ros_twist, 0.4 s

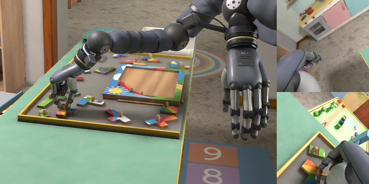R 664 -113 41, 0 0 -100, 99 -16 0, 1, tips 15 35 124, 16 58 125, 7 44 70, -10 41 62, -21 39 56. L 359 430 231, 0 0 -100, -17 -99 0, 96, tips 15 12 123, 21 -106 124, 4 -106 125, -13 -107 122, -28 -104 102. Base. Camera 707 1185 595, -19 -91 -37, -98 19 5

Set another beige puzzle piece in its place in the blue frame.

right_twist: {linear: {x: -0.059, y: -0.054, z: 0.088}, angular: {x: 0.00, y: 0.00, z: 0.00}}
right_gripper: {position: 0.000}
right_thumb: {thumb_x: 0.000, thumb_y: 0.000, thumb_z: 0.000}
right_index: {index_x: 0.000, index_y: 0.000, index_z: 0.000}
right_middle: {middle_x: 0.000, middle_y: 0.000, middle_z: 0.000}
right_ring: {ring_x: 0.000, ring_y: 0.000, ring_z: 0.000}
right_little: {little_x: 0.000, little_y: 0.000, little_z: 0.000}
left_twist: {linear: {x: 0.000, y: 0.000, z: 0.000}, angular: {x: 0.00, y: 0.00, z: 0.00}}
left_gripper: {position: 0.096}
left_thumb: {thumb_x: 0.000, thumb_y: 0.000, thumb_z: 0.000}
left_index: {index_x: 0.000, index_y: 0.000, index_z: 0.000}
left_middle: {middle_x: 0.000, middle_y: 0.000, middle_z: 0.000}
left_ring: {ring_x: 0.000, ring_y: 0.000, ring_z: 0.000}
left_little: {little_x: 0.000, little_y: 0.000, little_z: 0.000}
cmd_vel: {linear: {x: 0.000, y: 0.000}, angular: {z: 0.000}}
